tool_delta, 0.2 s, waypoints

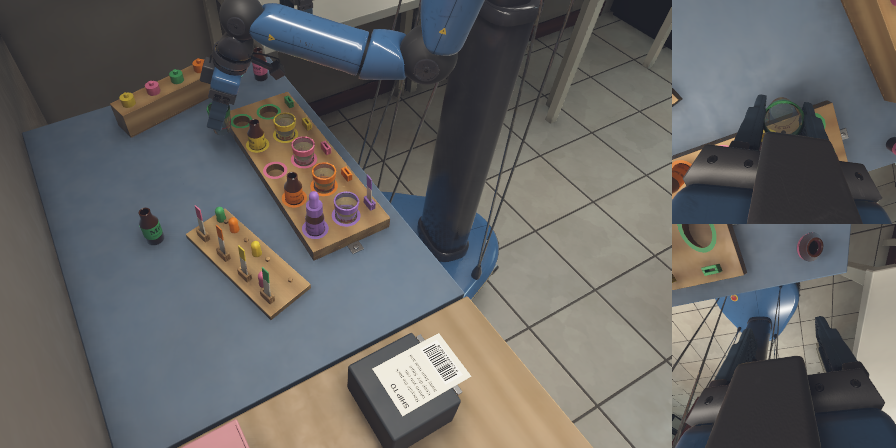R -86 648 1097, 0 100 0, -49 0 87, 75. L -236 698 854, -35 94 0, 1 1 100, 44. Base. Camera 792, 0 77 63, 100 0 0

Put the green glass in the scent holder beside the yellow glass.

R500500500 L469537488500500500494 B500500500
